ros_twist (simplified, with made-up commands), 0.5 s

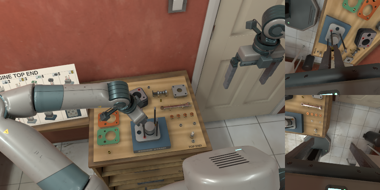R 454 -259 384, 0 0 -100, 0 -100 0, 128. L 433 131 242, 16 -27 -95, 87 50 0, 10. Base. Camera -5 151 1017, 59 -4 -81, -12 -99 -4

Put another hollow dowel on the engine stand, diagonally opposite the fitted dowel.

right_twist: {linear: {x: 0.000, y: 0.000, z: 0.000}, angular: {x: 0.00, y: 0.00, z: 0.00}}
right_gripper: {position: 0.128}
left_twist: {linear: {x: -0.001, y: 0.002, z: -0.153}, angular: {x: 0.00, y: 0.00, z: 0.00}}
left_gripper: {position: 0.007}
cmd_vel: {linear: {x: 0.000, y: 0.000}, angular: {z: 0.000}}
